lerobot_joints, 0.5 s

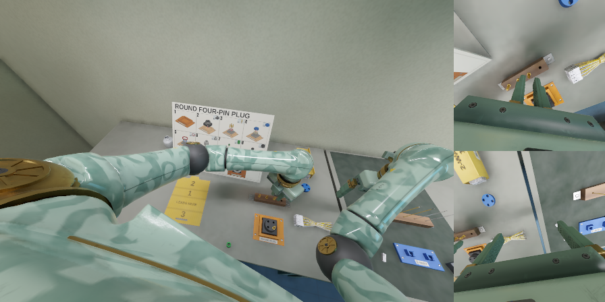R joints 41 -18 23 90 81 158 73, 500 -256 136, 0 0 -100, 25 -97 -1, 110. L joints 56 5 -75 81 88 -114 79, 419 -19 66, -1 0 -100, -47 -88 0, 17. Torso joints 388. Base. Head 28 50. Camera 117 36 620, 56 30 -77, 47 -88 0
{"right_j1.pos": 40.8, "right_j2.pos": -17.6, "right_j3.pos": 23.1, "right_j4.pos": 89.6, "right_j5.pos": 81.3, "right_j6.pos": 157.7, "right_j7.pos": 72.8, "right_grip.pos": 100, "left_j1.pos": 55.7, "left_j2.pos": 5.4, "left_j3.pos": -74.6, "left_j4.pos": 81.4, "left_j5.pos": 88.1, "left_j6.pos": -114.3, "left_j7.pos": 79.3, "left_grip.pos": 15, "t1.pos": 388.4, "forward.pos": 0.0, "left.pos": 0.0, "turn_left.pos": 0.0, "pan.pos": 28.3, "tilt.pos": 50.4}

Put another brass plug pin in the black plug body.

{"right_j1.pos": 40.8, "right_j2.pos": -17.6, "right_j3.pos": 23.2, "right_j4.pos": 89.6, "right_j5.pos": 81.2, "right_j6.pos": 157.7, "right_j7.pos": 72.8, "right_grip.pos": 100, "left_j1.pos": 54.1, "left_j2.pos": 5.0, "left_j3.pos": -74.9, "left_j4.pos": 79.2, "left_j5.pos": 84.9, "left_j6.pos": -111.3, "left_j7.pos": 76.5, "left_grip.pos": 15, "t1.pos": 388.4, "forward.pos": -0.1, "left.pos": 0.1, "turn_left.pos": 0.0, "pan.pos": 28.3, "tilt.pos": 50.4}
